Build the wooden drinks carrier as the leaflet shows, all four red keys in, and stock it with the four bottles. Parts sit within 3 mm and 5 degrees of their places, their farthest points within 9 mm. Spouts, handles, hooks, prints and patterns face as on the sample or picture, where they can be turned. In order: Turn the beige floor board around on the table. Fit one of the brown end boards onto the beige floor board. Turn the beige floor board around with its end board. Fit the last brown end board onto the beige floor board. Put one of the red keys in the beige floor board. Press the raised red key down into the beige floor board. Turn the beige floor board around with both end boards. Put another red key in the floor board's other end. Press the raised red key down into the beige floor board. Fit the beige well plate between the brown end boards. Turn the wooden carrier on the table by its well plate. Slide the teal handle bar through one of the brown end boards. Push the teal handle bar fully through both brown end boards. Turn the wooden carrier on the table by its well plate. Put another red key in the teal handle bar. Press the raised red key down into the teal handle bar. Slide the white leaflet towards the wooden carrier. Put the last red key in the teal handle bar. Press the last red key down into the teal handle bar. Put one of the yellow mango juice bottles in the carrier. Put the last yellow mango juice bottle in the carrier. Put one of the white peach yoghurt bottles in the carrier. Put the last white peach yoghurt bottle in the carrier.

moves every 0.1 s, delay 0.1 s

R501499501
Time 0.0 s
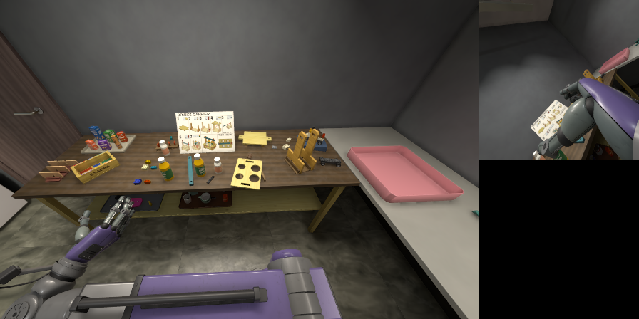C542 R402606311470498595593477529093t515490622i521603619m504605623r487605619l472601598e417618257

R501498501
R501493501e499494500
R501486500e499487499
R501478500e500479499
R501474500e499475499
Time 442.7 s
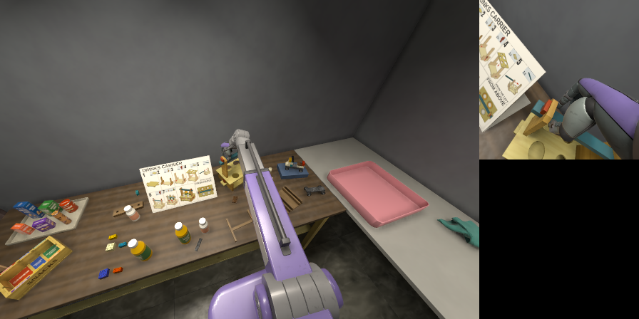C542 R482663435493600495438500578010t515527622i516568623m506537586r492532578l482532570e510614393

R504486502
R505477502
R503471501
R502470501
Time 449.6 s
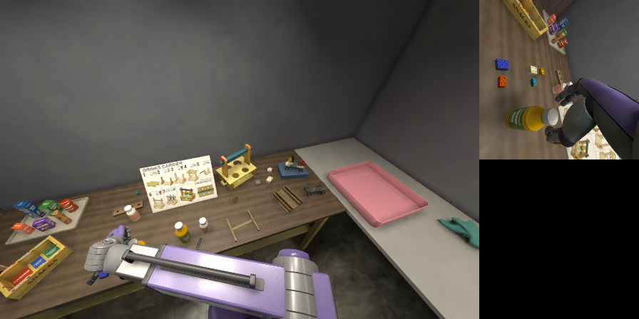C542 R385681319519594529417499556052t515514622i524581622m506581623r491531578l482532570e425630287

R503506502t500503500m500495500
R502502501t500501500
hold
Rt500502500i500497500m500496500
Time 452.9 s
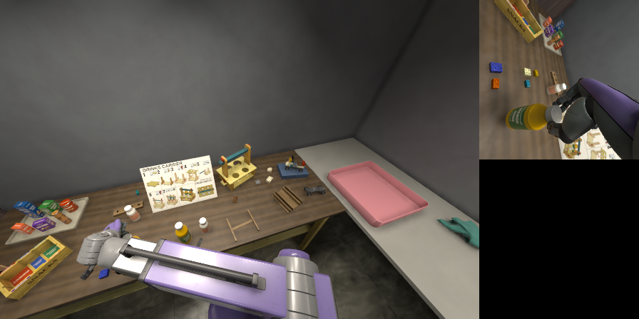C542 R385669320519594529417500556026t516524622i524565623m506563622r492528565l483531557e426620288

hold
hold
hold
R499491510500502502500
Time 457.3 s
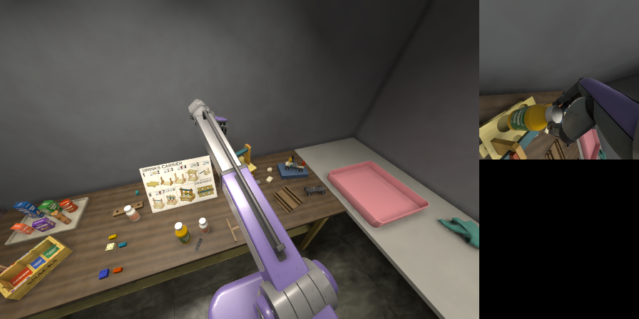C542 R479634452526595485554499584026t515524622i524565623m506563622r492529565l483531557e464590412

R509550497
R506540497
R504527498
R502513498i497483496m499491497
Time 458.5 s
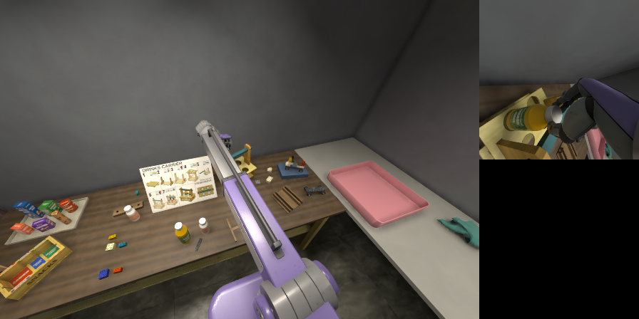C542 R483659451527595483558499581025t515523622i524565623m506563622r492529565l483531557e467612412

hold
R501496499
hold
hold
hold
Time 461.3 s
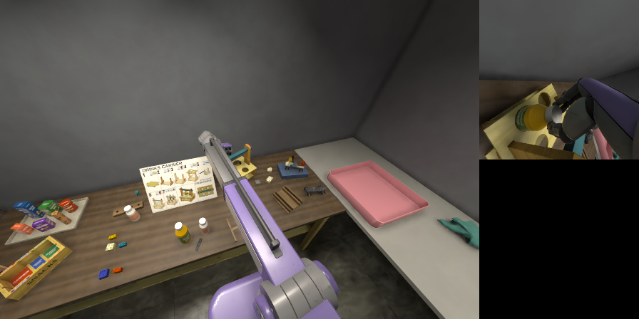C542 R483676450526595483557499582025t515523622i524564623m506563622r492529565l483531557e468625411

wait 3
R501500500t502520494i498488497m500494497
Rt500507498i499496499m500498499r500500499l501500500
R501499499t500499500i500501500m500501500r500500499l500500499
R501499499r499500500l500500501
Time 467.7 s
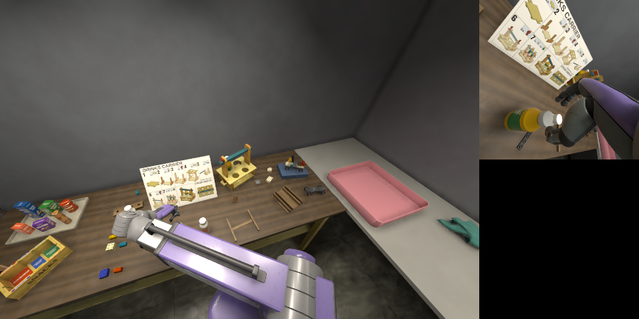C542 R427675339534594496512500599052t515514622i523581623m507581622r492531578l482532570e434625304

hold
R503506500
R506514500
R508518500
R508517500t500501500i500497500m500499500
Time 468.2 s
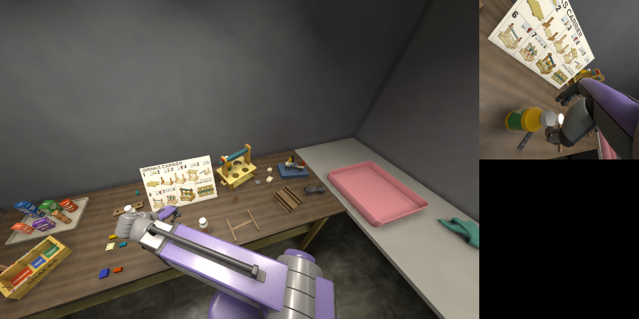C542 R428678339534594496512499599052t515514622i523581623m507581622r492531578l482532570e435627304

R506514500t500504500i500493500m500496500
R505511500
R503507500t500504500m500496500
R502502500m500496500
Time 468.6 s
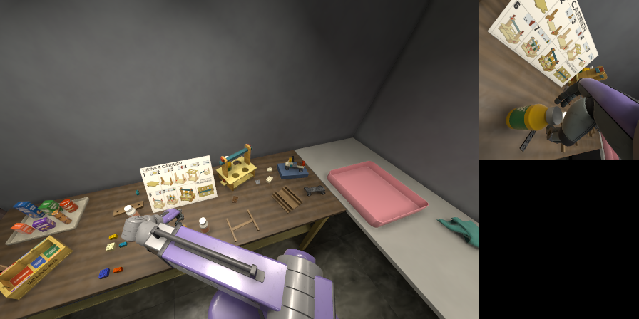C542 R430684339534594496512499599044t515517622i523574623m506578622r492531578l482532570e437632304

hold
Rt500502500i500498500m500496500
Rt500504500i500497500m500496500
Rt500504500i500497500m500496500
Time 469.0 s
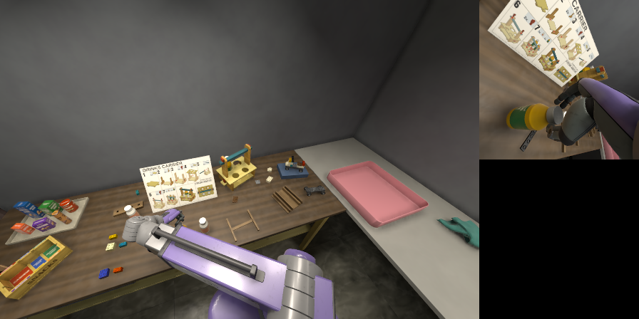C542 R430684339534594496512500599039t515519622i523573623m506573622r492531578l482532570e437633304

Rt500504500i500498500m500496500
Rt500504500i500497500m500496500
Rt500499500m500496500
Rt500499500m500496501
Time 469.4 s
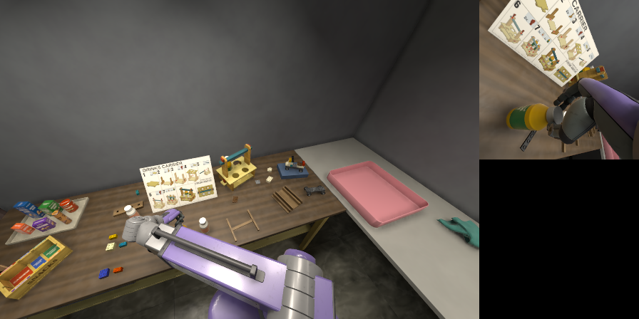C542 R430684339534594496512500599032t515522622i523569623m506568622r492531578l482532570e437633304

Ri500497501m500496501
Rm500496500
Ri500496500m500494500
Ri500494499m500494500
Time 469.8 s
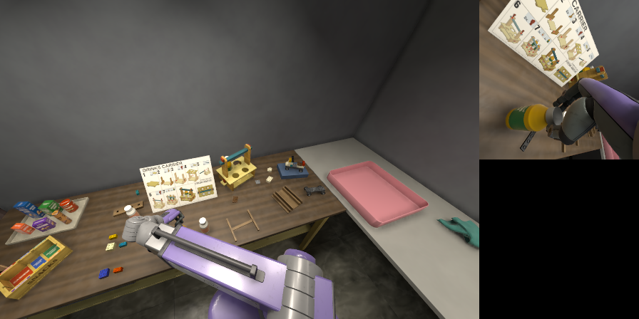C542 R430684339534594496512500599031t515519622i523566623m506564623r492531578l482532570e437633304

Ri500493499m500499500
Rt500504500i500499500m500497499
Rt501514497i500496499m499493497r500500498l500500499
Rt502523494i499492498m499489495r500499496l501499497
Rt502527491i498487496m499485493l502499496
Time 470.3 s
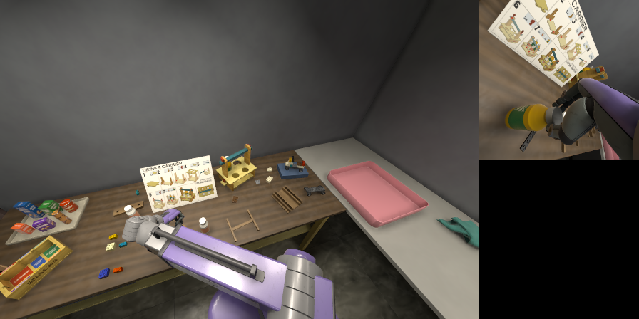C542 R430684339534594496512500599027t516521622i524564623m506562624r492531578l482532570e437633304

Rr500499496l502499496
Ri498487497r500499496l502500496
Rr500499496l501499496
Rt501527491i498486496m499484493r500499496l501499496
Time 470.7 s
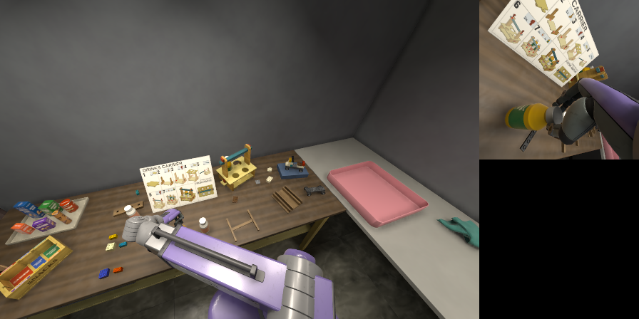C542 R430684339534594496512499599026t516522622i524563623m506562623r492530573l484531564e437633304

Rr500499496l501499496
Rr500499496
R501498500r500499496
R501489500m499485493r500499496l500501499
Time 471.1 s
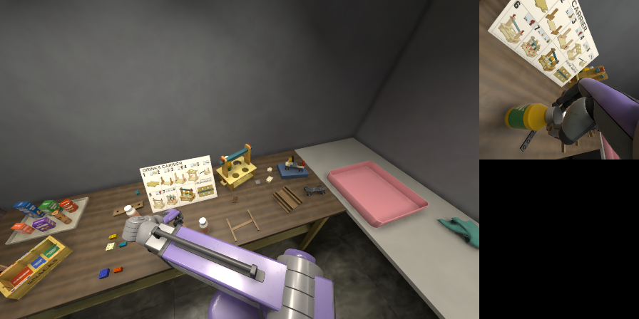C542 R430684339534594497512499599026t516521622i524563623m507562623r492529569l484530560e437633304

R501478500
R502467500
R501460500r500500497l500501499
R501462500
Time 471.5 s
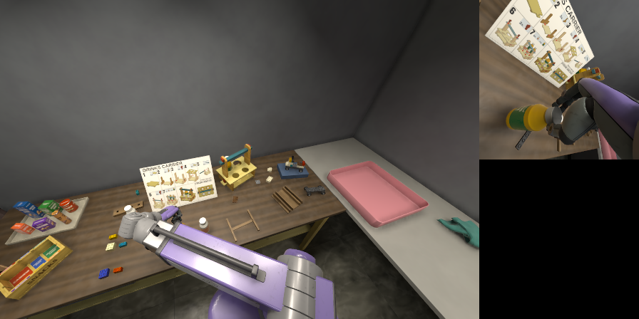C542 R430676339534594496512500599026t516521622i524563623m507562623r492528567l484530558e437627304

R500470500
R501483500
R501492500r499501498
hold
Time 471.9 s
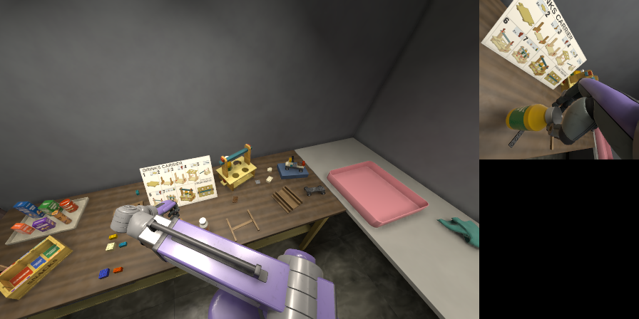C542 R430666339534594496512500599026t516521622i524563623m507562623r492528565l483531557e437619304

hold
R498485505500500501500
R495472511500499502500
R492461521501498504500
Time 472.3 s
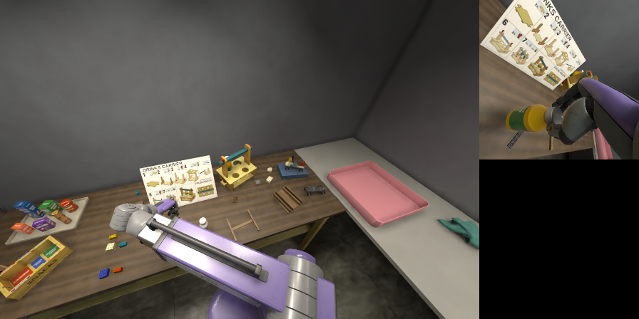C542 R430664340534594496512500599026t515521622i524563623m507562623r492529565l483531557e437617304

R489457530502498505500
R487455538502498505500
R487457542503497505500
R489459545503497506500
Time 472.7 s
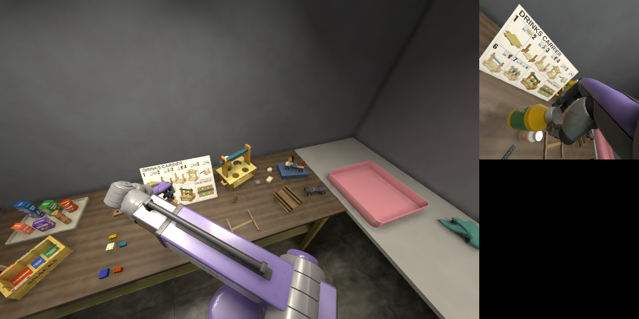C542 R425648353528596499509499600026t515521622i524563623m507562623r492529565l483531557e435605313

R491460546503498506500
R494461547503498505500t503528490r500500498
R496463548504499504500
R499464550504499504500
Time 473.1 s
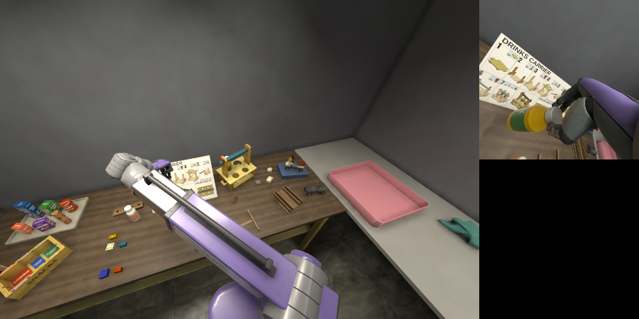C542 R421634371522598503506496600026t516521622i524563623m507562623r492529564l483531557e434592327

R501465550504500504500
R505466551504500503500
R508467551504501502500
R512469551503501502500
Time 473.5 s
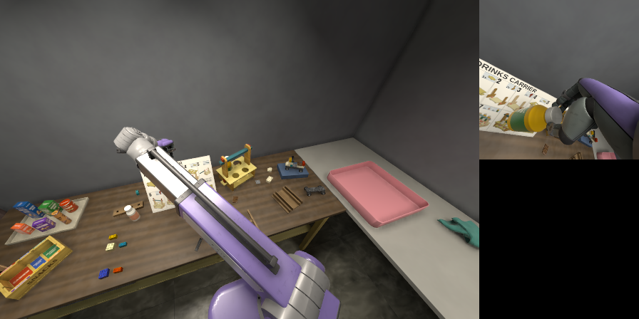C542 R421621392518598507506492599026t516521622i524563623m507562623r492528564l483531557e434582343

R515470551503502502500
R519472551503502501500
R521473551503503500500
R525476550502503500500
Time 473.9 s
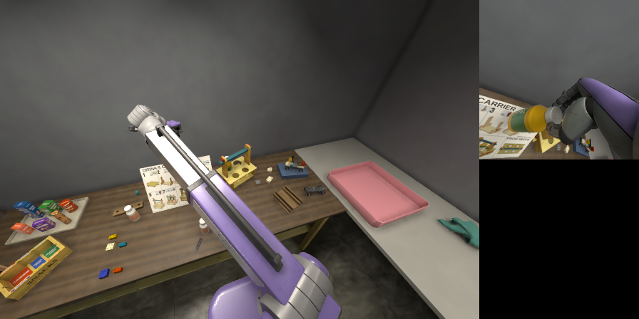C542 R427611412517598510509489599026t516521622i524563623m507562623r492528564l483531557e437573360

R528479549501504499500
R533482548501505499500
R536484546501506498500
R540488545500506498500
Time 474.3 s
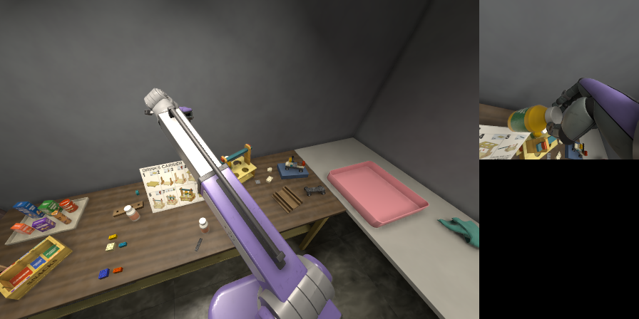C542 R438604432519598509515488598026t516521622i524563623m507562623r492528564l483531557e443567378

R542491542499506497500
R545496540498507497500
R547500537498507497500
R549507534497508497500
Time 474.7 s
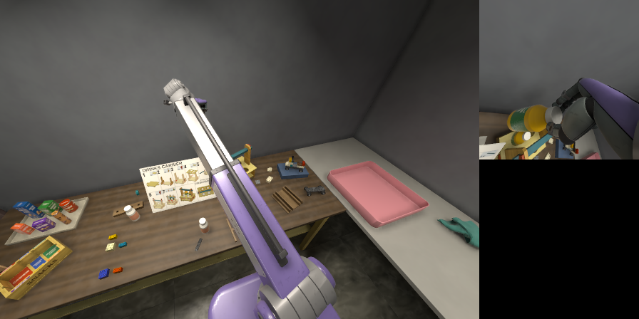C542 R455603448523597505523490597026t516521622i524563623m507562623r492528564l483531557e452564396

R550512530497508497500
R550519527496508497500
R549524523496508497500
R545531518496507497500
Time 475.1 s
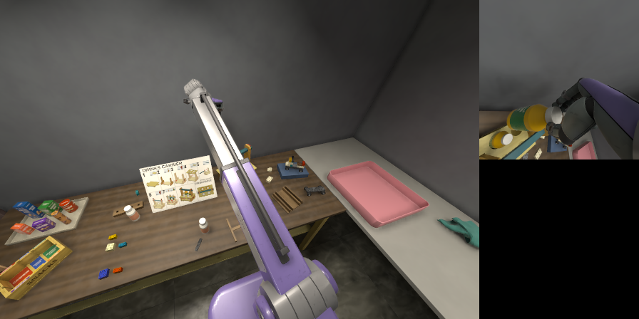C542 R474609460527596497533494594026t516522622i524563623m507562623r492528564l483531557e464568410

R542537513496507497500
R538543510496506497500
R533547507496506498500
R526550504497504499500
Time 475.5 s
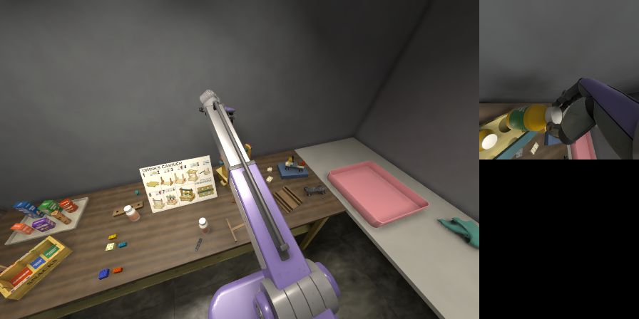C542 R490626465530595489541498591026t516522622i524563623m507562623r492528564l483531557e475581420

R521552501498503499500
R515553499499502499500
R511551498499502500500t501528490i497486496
R507541498499501500500
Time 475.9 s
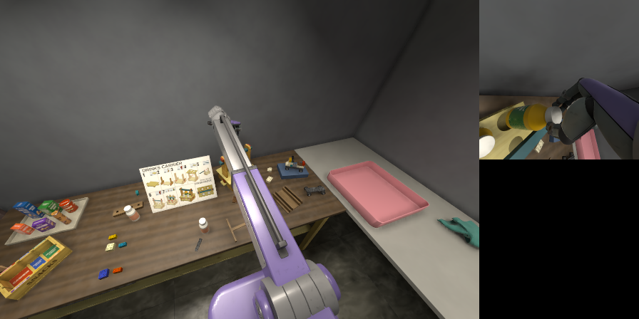C542 R492645461531594485544500590026t517522622i524563623m507562623r492528564l483531557e475597418

R505529498
R503514498
Rt500527491
hold
